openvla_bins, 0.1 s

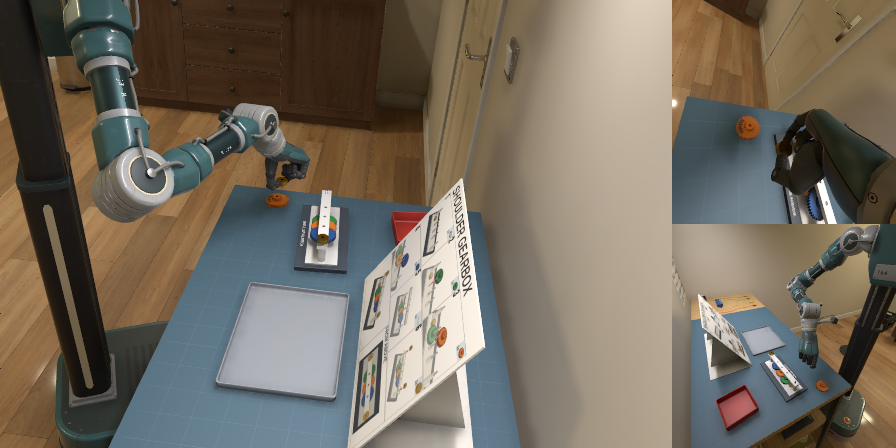R -119 -85 1366, -7 83 56, 61 -41 68, 8, tips 18 30 106, 19 63 108, 7 44 64, -9 41 57, -21 40 52. Base. Camera 801, 7 -82 -57

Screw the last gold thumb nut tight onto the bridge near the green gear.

135 127 129 130 104 111 0 128 128 128 128 128 128 128 128 128 128 128 128 128 128 128 128 128 128
